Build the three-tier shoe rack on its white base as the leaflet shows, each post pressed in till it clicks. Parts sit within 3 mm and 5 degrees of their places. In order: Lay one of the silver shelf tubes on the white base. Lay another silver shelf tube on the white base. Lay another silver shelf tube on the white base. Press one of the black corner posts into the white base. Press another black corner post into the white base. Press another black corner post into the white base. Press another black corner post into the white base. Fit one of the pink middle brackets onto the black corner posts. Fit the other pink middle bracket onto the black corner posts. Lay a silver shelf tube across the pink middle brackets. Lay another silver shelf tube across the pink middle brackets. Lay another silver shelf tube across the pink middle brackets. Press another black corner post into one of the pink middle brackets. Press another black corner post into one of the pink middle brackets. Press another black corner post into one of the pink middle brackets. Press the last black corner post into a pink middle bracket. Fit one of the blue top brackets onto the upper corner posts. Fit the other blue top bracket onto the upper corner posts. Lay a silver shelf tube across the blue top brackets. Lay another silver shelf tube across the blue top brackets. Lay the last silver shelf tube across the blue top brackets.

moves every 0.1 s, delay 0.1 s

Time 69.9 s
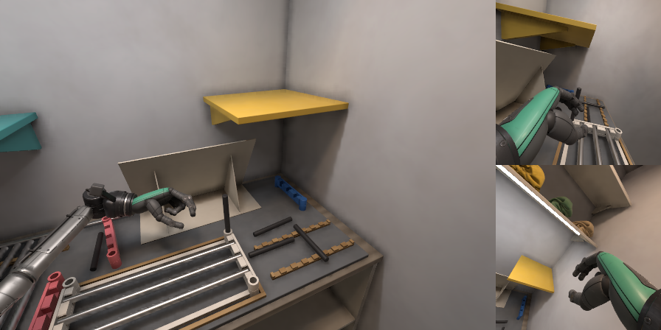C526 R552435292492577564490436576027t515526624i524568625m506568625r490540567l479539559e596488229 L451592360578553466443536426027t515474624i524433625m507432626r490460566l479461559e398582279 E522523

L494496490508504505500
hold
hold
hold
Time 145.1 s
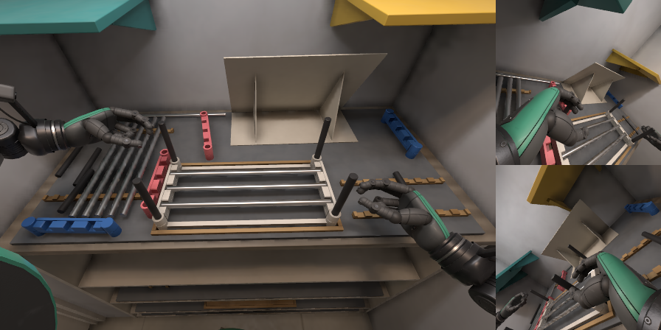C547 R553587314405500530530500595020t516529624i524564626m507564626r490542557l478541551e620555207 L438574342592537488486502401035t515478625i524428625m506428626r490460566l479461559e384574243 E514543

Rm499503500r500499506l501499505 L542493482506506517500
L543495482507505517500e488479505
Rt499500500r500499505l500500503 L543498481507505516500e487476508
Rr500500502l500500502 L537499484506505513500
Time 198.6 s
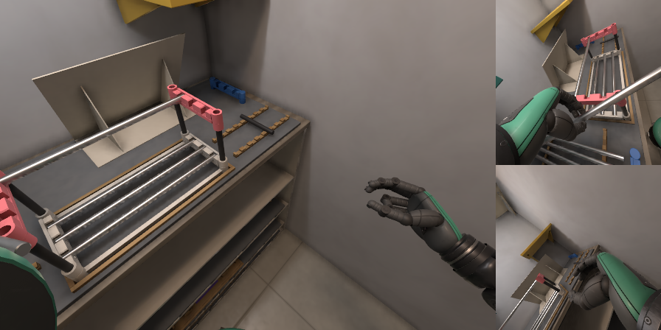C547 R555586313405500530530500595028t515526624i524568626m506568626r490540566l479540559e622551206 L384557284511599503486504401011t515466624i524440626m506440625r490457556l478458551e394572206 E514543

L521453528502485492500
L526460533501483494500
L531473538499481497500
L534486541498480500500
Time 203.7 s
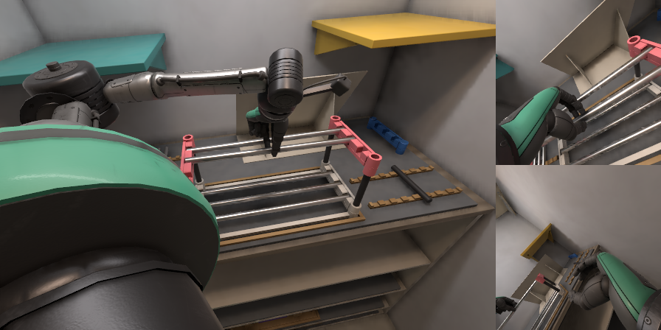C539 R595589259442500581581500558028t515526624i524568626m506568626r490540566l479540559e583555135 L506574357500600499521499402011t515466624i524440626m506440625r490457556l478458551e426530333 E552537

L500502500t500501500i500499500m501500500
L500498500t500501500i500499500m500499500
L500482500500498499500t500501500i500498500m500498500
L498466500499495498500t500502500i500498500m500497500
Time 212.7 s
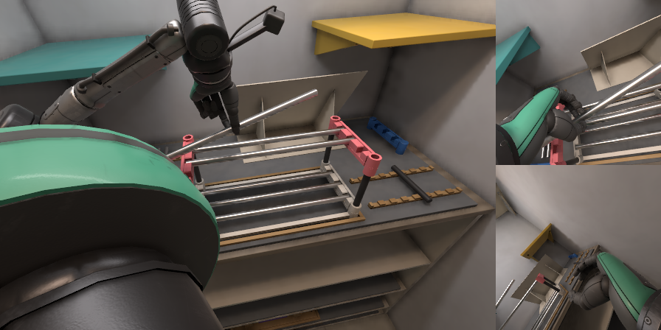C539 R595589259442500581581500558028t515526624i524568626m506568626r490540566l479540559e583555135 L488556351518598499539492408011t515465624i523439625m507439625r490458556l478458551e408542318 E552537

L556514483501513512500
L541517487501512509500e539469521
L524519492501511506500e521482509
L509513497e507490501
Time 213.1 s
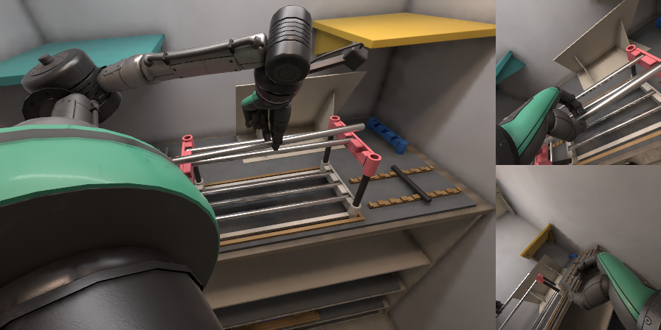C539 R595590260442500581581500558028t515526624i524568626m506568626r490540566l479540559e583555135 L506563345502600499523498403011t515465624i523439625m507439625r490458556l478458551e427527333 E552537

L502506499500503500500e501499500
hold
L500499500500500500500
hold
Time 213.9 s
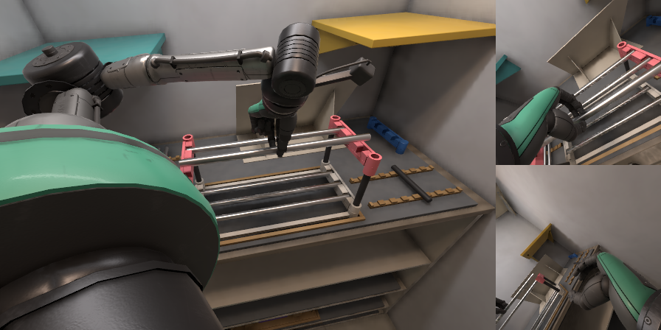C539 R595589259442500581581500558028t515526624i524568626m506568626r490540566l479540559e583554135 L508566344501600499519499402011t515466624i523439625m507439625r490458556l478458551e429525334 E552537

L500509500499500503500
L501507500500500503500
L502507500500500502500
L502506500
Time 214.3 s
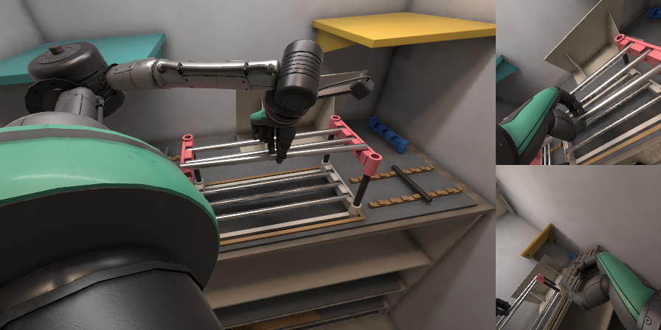C539 R595589259442500581581500558028t515526624i524568626m506568626r490540566l479540559e583554135 L508570344497600498518499402011t515466624i523439625m507439625r490458556l478458551e430525334 E552537

L503505500
L502505500500500499500
L500505500501500498500
L499505500501500497500
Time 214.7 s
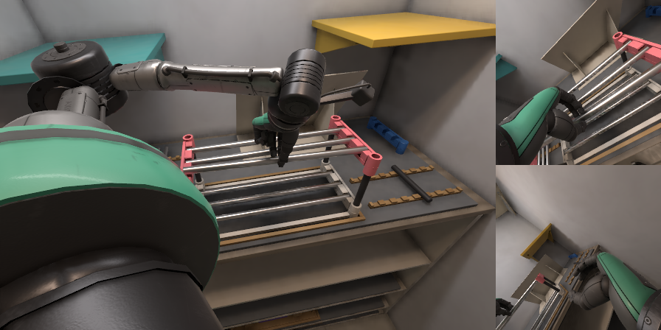C539 R595589259442500581581500558028t515526624i524568626m506568626r490540566l479540559e583554135 L509573345497600498518499402011t515466624i523439625m507439625r490458556l478458551e431524335 E552537

L499504499
L499503499
L500501500500500499500
L500500500
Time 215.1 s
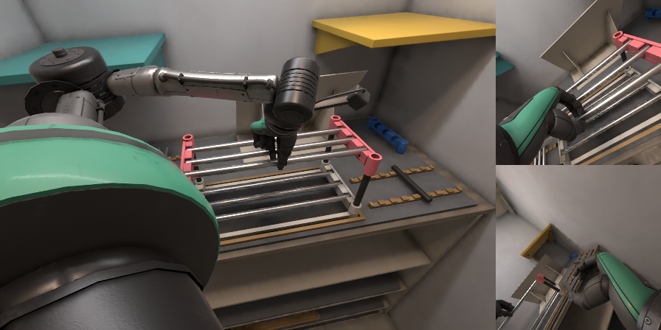C539 R595589259442500581581500558028t515526624i524568626m506568626r490540566l479540559e583554135 L509575344500600499518499402011t515466624i523439625m507439625r490458556l478458551e429526334 E552537

hold
hold
R504500495495502502500 L500501500t500495498i500503499m499503499
R510501489490505504500 L500502500t499500500i500501500m500501500
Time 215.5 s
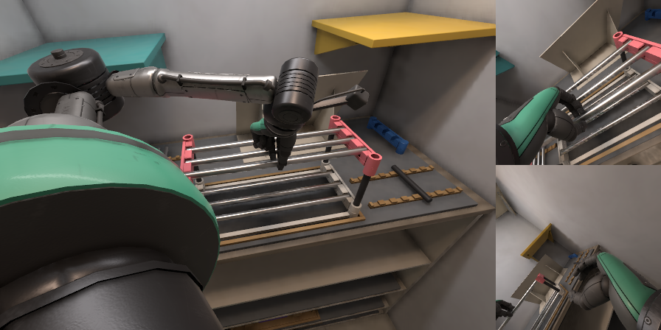C539 R595589259442500582582500558028t515526624i524568626m506568626r490540566l479540559e583554135 L509575344500600499519499402012t515466624i523439625m507439625r490458556l478458551e429526334 E552537

R517503481485505506500 L500502500t500501500i500499500m500499500
R521504477483504507500 L500498500t500501500i500498500m500498500
R520503476482504507500 L500487500t500502500i500497500m500497500
R516502478482506506500 L500475500t500502500i500497500m500497500
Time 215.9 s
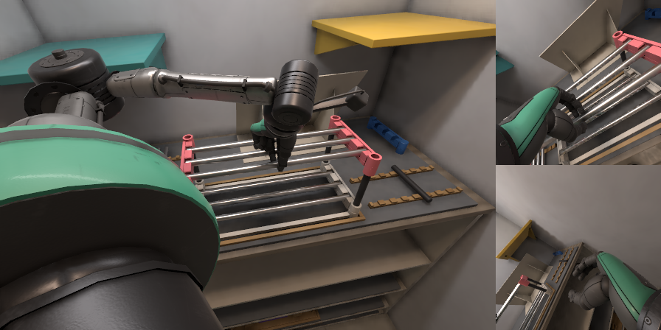C539 R601591253447512584584516551028t515526624i524568626m506568626r490540566l479540559e584541132 L509575344500600499518499402015t515468624i523438625m506438625r490458556l478458551e429526334 E552537

R512502481482509506500 L500466500t500505500i500497500m500496500r500501502l500501501
R509501482482510505500 L500464500i500497500r500502506l501502505
R510501481483511505500 L500470500t500504500m500498500l500501503
R511502480484511505500 L500479500l501502503
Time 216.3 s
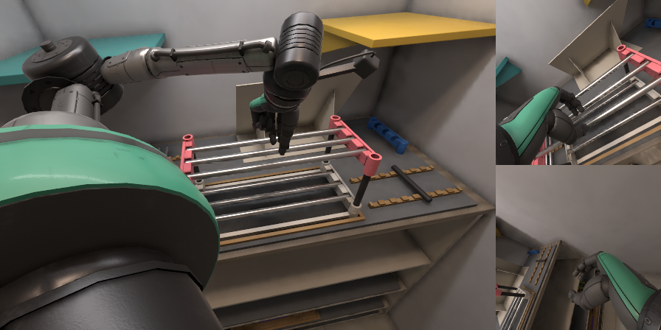C539 R608593244456532584588535532028t515526624i524568626m506568626r490540566l479540559e583523132 L509561345501600499518499402024t515472624i523434625m506433625r490460560l478460554e429523334 E552537

R514504477484511505500 L500489500r500500502l501502503
R516505475484512504500 Lm500499500r500500502
R514504478486510504500 Lr500500502
R511503484488508504500 Lr500500502l500500501
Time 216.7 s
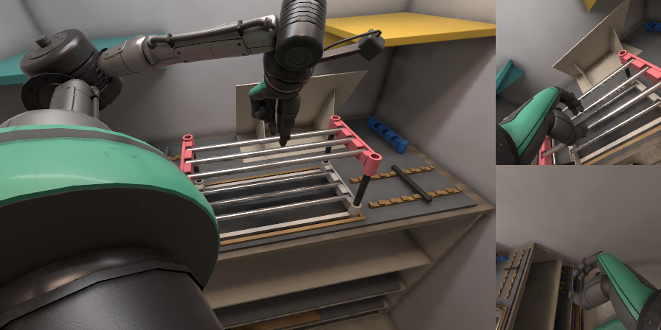C539 R614595234468548582589545508028t515526624i524568626m506568626r490540566l479540559e577519128 L509557345500600499518499402026t515474624i523433625m506432625r490460564l479462557e430521334 E552537

R506502491492504503500 L500500500r500500502l500500501
R503500497
Re499503498 Ll500499501
hold
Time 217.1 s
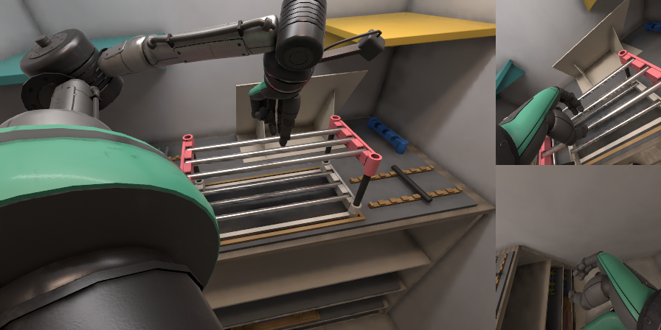C539 R617596231471554579588548499028t515526624i524568626m506568626r490540566l479540559e576517128 L509558345500600499518499402027t515474624i523433625m506432625r490460566l479462559e430521334 E552537

hold
hold
B501500502
B502499507
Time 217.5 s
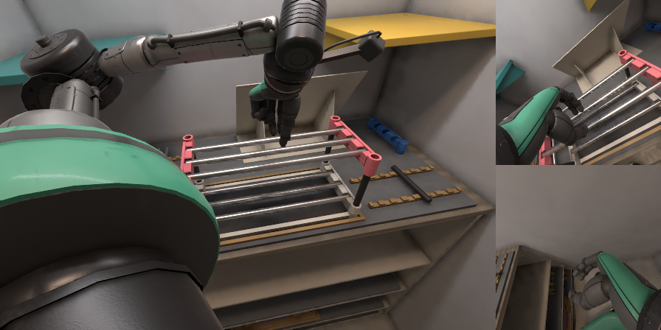C539 R617596231471554579588548499028t515526624i524568626m506568626r490540566l479540559e576518127 L509558345500600499518499402027t515474624i523433625m506432625r490460566l478461559e430521334 E552537

B505498517
B507496527
B510495537
B513494546
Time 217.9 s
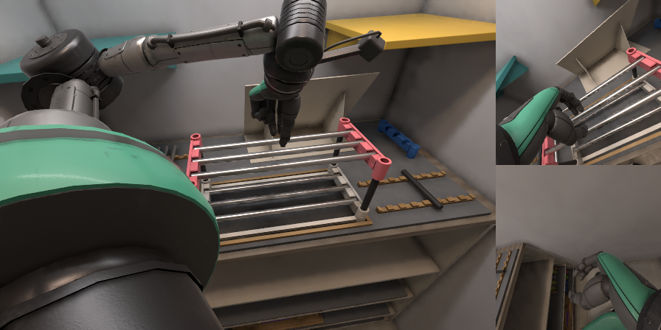C539 R617596231471554579588548499028t515526624i524568626m506568626r490540566l479540559e575518126 L509558345500600499518499402027t515474624i523433625m506432625r490460566l478461559e431521335 E552537

B516493555
B518492562
B519492569
B521492575
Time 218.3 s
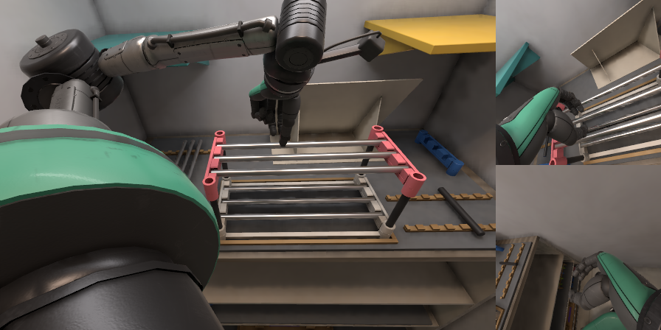C539 R617596231471554579588548499028t515526624i524568626m506568626r490540566l479540559e573518125 L509558345500600499518499402027t515474624i523433625m506432625r490460566l478461559e432521335 E552537

B522491580
B523490583
B524490586
B525490587
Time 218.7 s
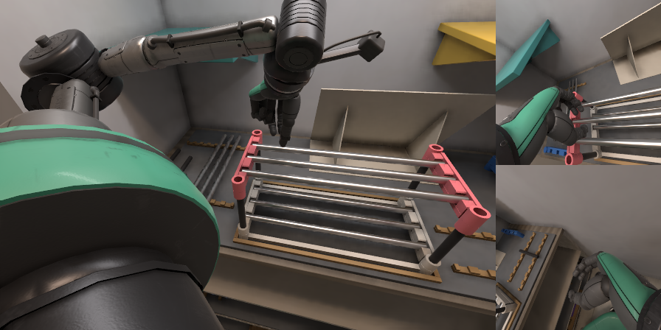C539 R617596231471554579588548499028t515526624i524568626m506568626r490540566l479540559e572518124 L509558345500600499518499402027t515474624i523433625m506432625r490460566l478461559e432521336 E552537

B525490587
B524490586
B524490584
B523491581
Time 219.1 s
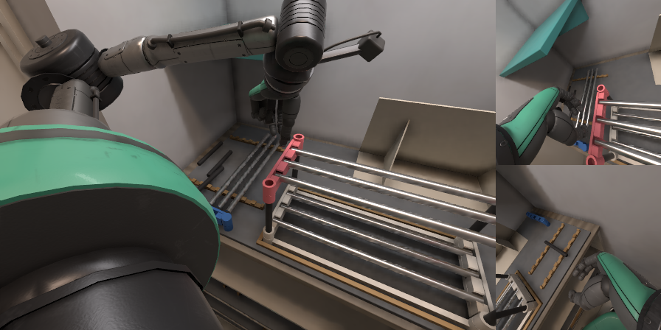C539 R617596231471554579587548499028t515526624i524568626m506568626r490540566l479540559e572518124 L509558345500600499518499402027t515474624i523433625m506432625r490460566l478461559e432521336 E552537

B521491576
B519492571
B518492564
B516493557
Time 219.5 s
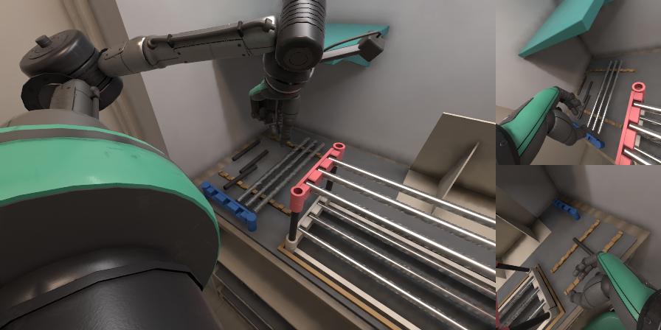C539 R617596231471554579587548499028t515526624i524568626m506568626r490540566l479540559e573518125 L509558345500600499518499402027t515474624i523433625m506432625r490460566l478461559e431521335 E552537

B514494549
B511495540
B508496530
B505497520
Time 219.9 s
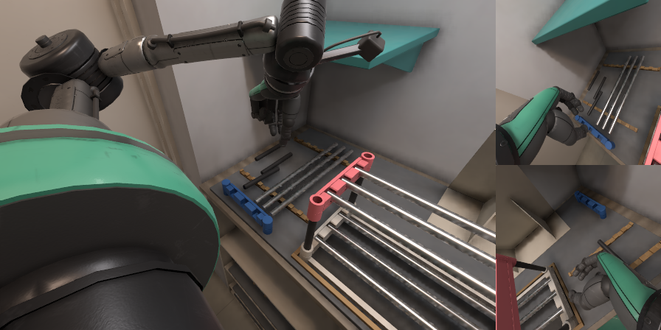C539 R617596231471554579587548499028t515526624i524568626m506568626r490540566l479540559e574518126 L509558345500600499518499402027t515474624i523433625m506432625r490460566l478461559e430521334 E552537

B503499510
hold
hold
hold
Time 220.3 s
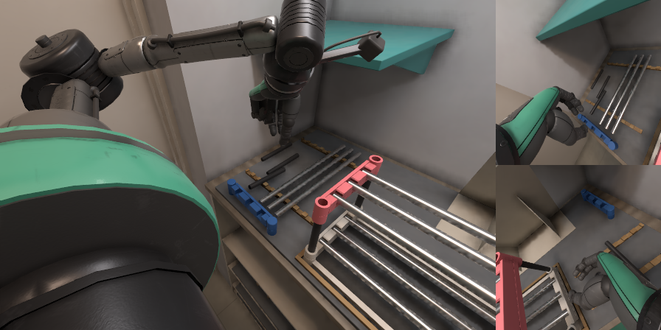C539 R617596231471554579588548499028t515526624i524568626m506568626r490540566l479540559e576518127 L509558345500600499518499402027t515474624i523433625m506432625r490460566l478461559e430521334 E552537

E490501
E465502
E431504
E397505
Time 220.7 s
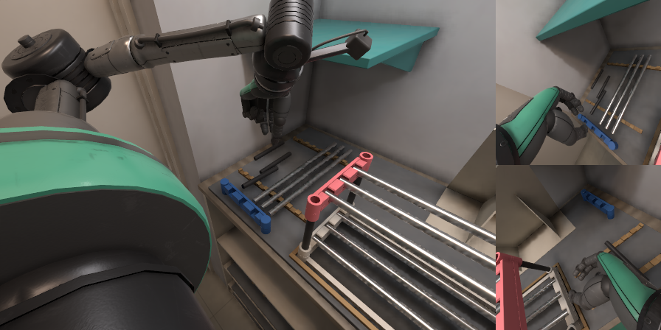C540 R616596239466554577587548505028t515526624i524568626m506568626r490540566l479540559e582518133 L501558345500600499525499403027t515474624i523433625m506432625r490460566l478461559e423521329 E548537

E371507
E357507
E358507
E373506
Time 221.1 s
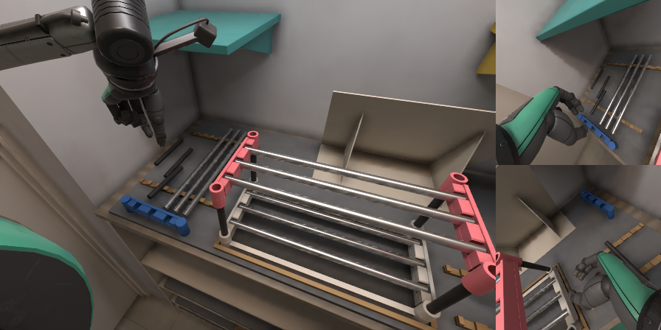C542 R595595296432554550574548547028t515526624i524568626m506568626r490540566l479540559e618517186 L443557332501600499569499428027t515474624i523433625m506432625r490460566l478461559e383520280 E518539

E402505
E439503
hold
hold
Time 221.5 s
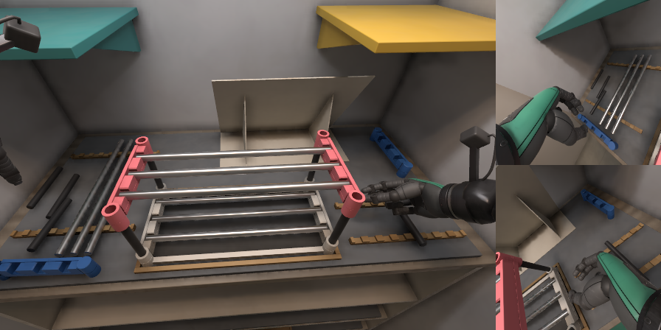C544 R561594328418554520550548572028t515526624i524568626m506568626r490540566l479540559e624516237 L407556303501600500592499460027t515474624i523433625m506432625r490460566l478461559e371520231 E496540

hold
hold
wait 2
R508501501496502497500
R516502501492505494500
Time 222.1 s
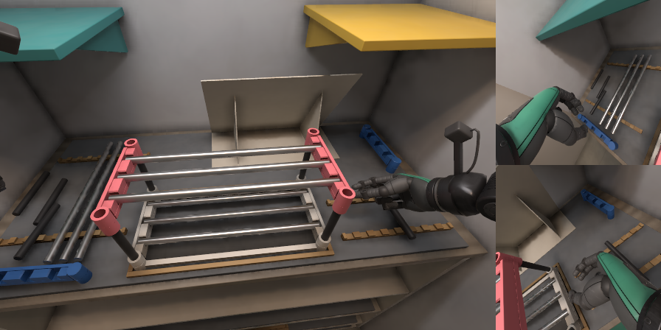C544 R559594330418554518548548573028t515526624i524568626m506568626r490540566l479540559e624516239 L405556301501600500593499462027t515474624i523433625m506432625r490460566l478461559e371520228 E494540

R524504502488508491500
R528505503486509490500
R530505504485509489500
R530505504485509488500
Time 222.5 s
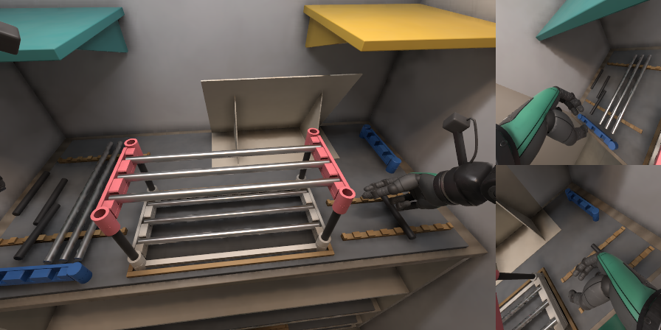C544 R566596331425564517558551563028t515526624i524568626m506568626r490540566l479540559e624515240 L405556301501600500593499462027t515474624i523433625m506432625r490460566l478461559e371520229 E494540

R529504504485509488500
R527504504485510489500
R526504503485510489500
R526504503485509488500
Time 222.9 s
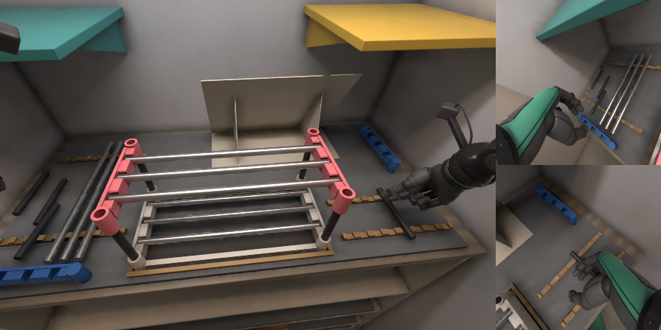C544 R580599332440579511575552541028t515526624i524568626m506568626r490540566l479540559e624520244 L405556301501600500593499462027t515474624i523433625m506432625r490460566l478461559e371520228 E494540

R526504504485509488500
R523506504485509489500
R515512503488508491500
R507516502491506493500
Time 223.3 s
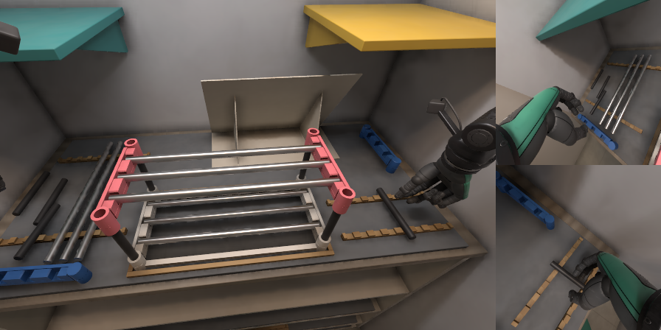C544 R591601334454589500587545520028t515526624i524568626m506568626r490540566l479540559e624533251 L405556301501600500593499462027t515474624i523433625m506432625r490460566l478461559e371520228 E494540

R501512501495503495500
hold
hold
hold
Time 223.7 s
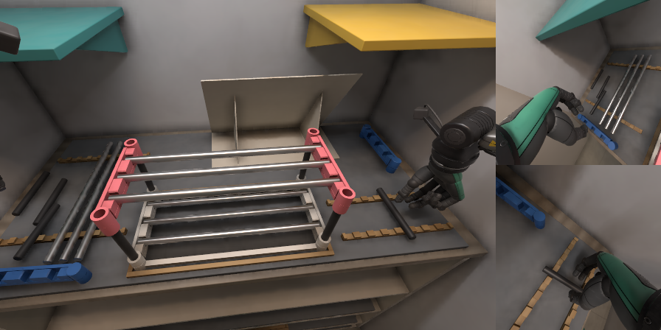C544 R593605334461592495591540512028t515526624i524568626m506568626r490540566l479540559e622543255 L405556301501600500593499462027t515474624i523433625m506432625r490460566l478461559e371520228 E494540

hold
hold
R500500501
hold
hold
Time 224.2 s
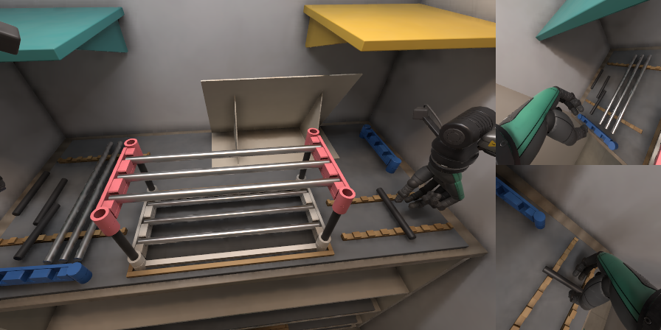C544 R593605334461592495591539512028t515526624i524568626m506568626r490540566l479540559e622543255 L405556301501600500593499462027t515474624i523433625m506432625r490460566l478461559e371520228 E494540

hold
R499506500
R497513499
R496518499
R496518499
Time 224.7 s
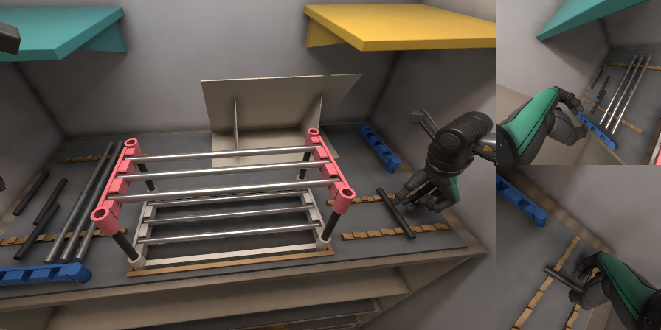C544 R592608334461592495591539512028t515526624i524568626m506568626r490540566l479540559e622544255 L405556301501600500593499462027t515474624i523433625m506432625r490460566l478461559e371520228 E494540

R497516499
R498513499
R499508500
hold
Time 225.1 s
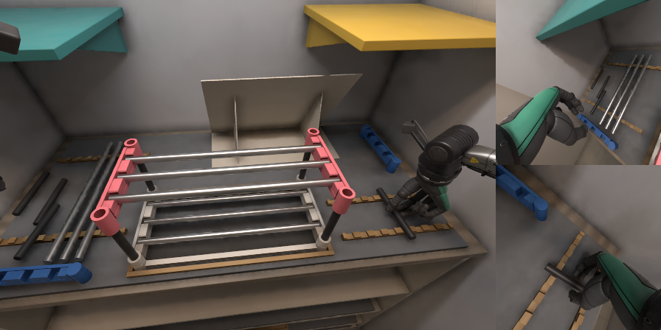C544 R592614334461592495591539512028t515526624i524568626m506568626r490540566l479540559e621547256 L405556301501600500593499462027t515474624i523433625m506432625r490460566l478461559e371520228 E494540

hold
Rt500503500i500497500m500497500
Rt500505500i500495500m500494500
Rt500505500i500495500
Rt500504500i500495500m500494500
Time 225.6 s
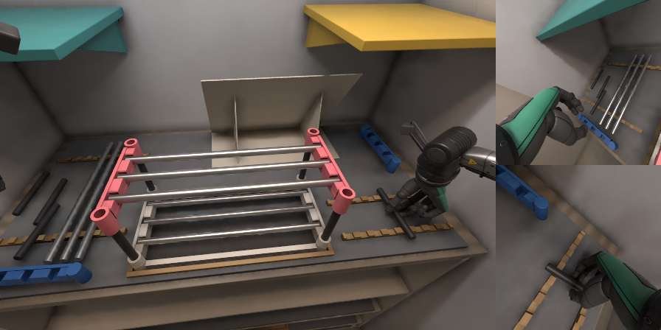C544 R591615334461592495591539512020t515529624i523564626m506564626r490540566l479540559e621547256 L405556301501600500593499462027t515474624i523433625m506432625r490460566l478461559e371520228 E494540

Rt500504500i500495500m500494500
Rt500504500i500494500m500494500
Rt500499500i500494500m500499499
Rt500505498i500498499m500497498
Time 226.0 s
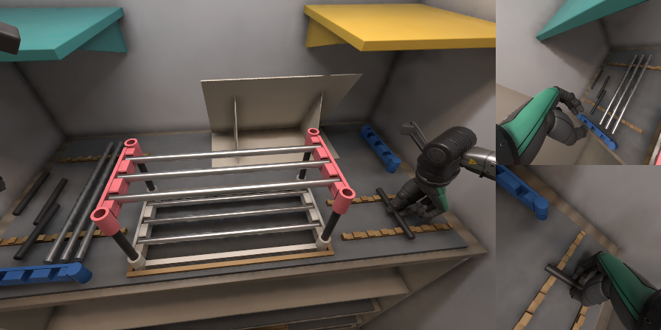C544 R591615334461592495591539512013t515531625i524559626m506559626r490540566l479540559e621547256 L405556301501600500593499462027t515474624i523433625m506432625r490460566l478461559e371520228 E494540

Rt501513496i499496498m500494497r500500497l500500498
Rt502519494i498494497m500492497
Rt502518494i498492497m499492496r500500497l500500497
Rm499491496r500500497
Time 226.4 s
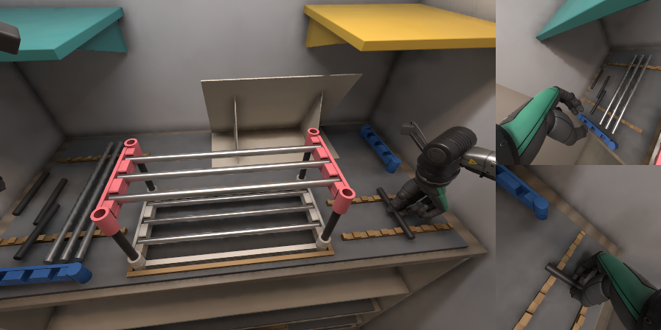C544 R591615334461592495591539512011t515533624i523559626m507559626r490540564l479540557e621547256 L405556301501600500593499462027t515474624i523433625m506432625r490460566l478461559e371520228 E494540

Rr500500497l501501498
Rr500500497l501501498
Rr500500497l500501498
hold
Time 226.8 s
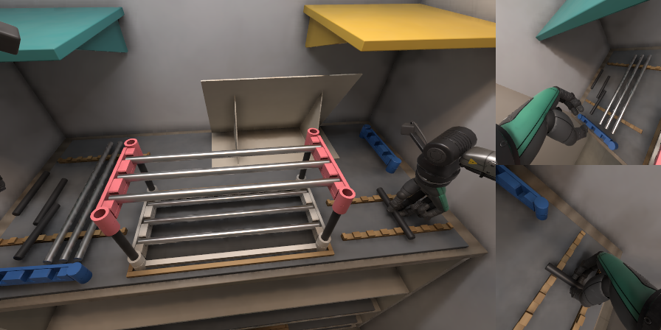C544 R591615334461592495591539512011t515533624i523559626m506558625r490540560l479541554e621547256 L405556301501600500593499462027t515474624i523433625m506432625r490460566l478461559e371520228 E494540

R500491499501499501500r500501497l500500498
R500476499503498503500
R496462500506495506500t501517495i499491497l500501498
R488456502510492509500r499501499
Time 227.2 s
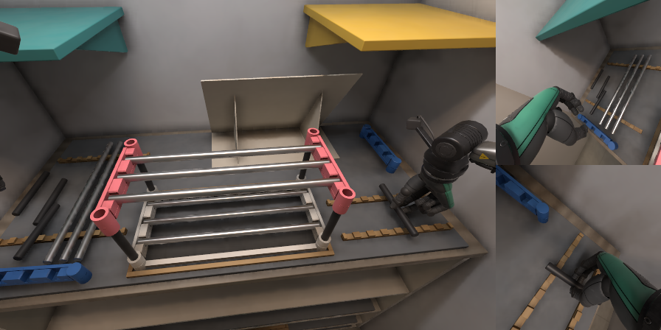C544 R591611334459591496590541514011t515533624i523559626m506558625r490541557l479541552e622544255 L405556301501600500593499462027t515474624i523433625m506432625r490460566l478461559e371520228 E494540

R478455503513490511500
R471458505513489512500
R467459507513489513500r500501499
R464460508513489513500
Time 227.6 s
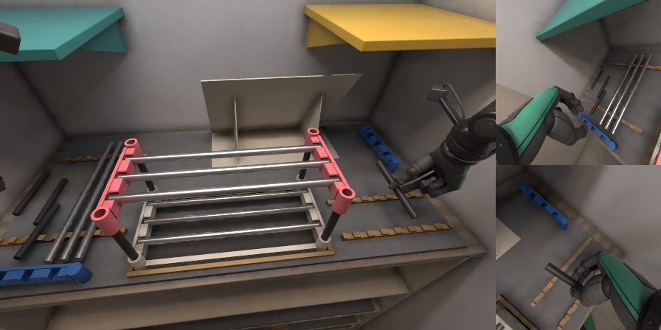C544 R583594335447585504581549532011t515533624i524559626m506558625r490542557l478542551e624529249 L405556301501600500593499462027t515474624i523433625m506432625r490460566l478461559e371520229 E494540

R462460508512489513500
R459461510510488512500
R457462512507488512500
R455465514503488511500
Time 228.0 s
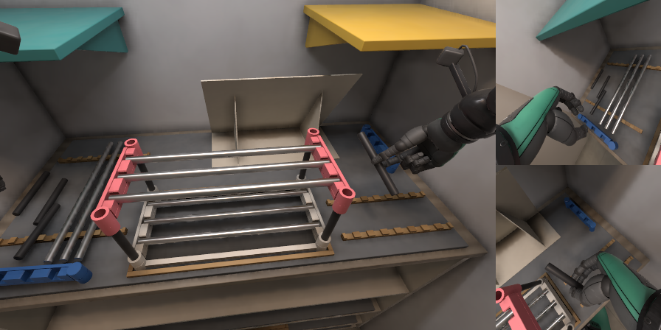C544 R565575339431572506563556554011t515533624i524559626m506558625r490543556l478542551e625525247 L405556301501600500593499462027t515474624i523433625m506432625r490460566l478461559e371520229 E494540

R456467516502488510500
R459469518504488511500
R466472516508488512500
R475478512511490513500
